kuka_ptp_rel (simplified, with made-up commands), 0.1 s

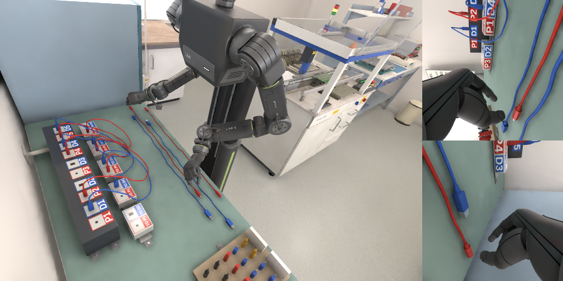R joints -48 9 6 113 -60 -37 35, 217 -396 48, 3 -72 -69, 100 -2 7, 10, tips 13 24 104, 13 55 105, 5 36 62, -9 34 55, -18 32 50. L joints -40 13 -31 111 -76 -68 47, 220 215 49, 9 70 -71, -99 1 -11, 9, tips 13 -24 105, 13 -55 105, 6 -36 62, -8 -34 55, -18 -33 50. Torso joints 933. Base. Camera 611 612 743, -56 -53 -64, -77 61 18

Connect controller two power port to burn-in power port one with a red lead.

R: PTP_REL {A1 0.04, A2 0.42, A3 -0.36, A4 -0.62, A5 -0.90, A6 -0.11, A7 1.30}
R: GRIP(9.7)
L: PTP_REL {A1 0.06, A2 -0.03, A3 0.06, A4 -0.61, A5 -0.18, A6 -0.05, A7 0.23}
L: GRIP(9.5)
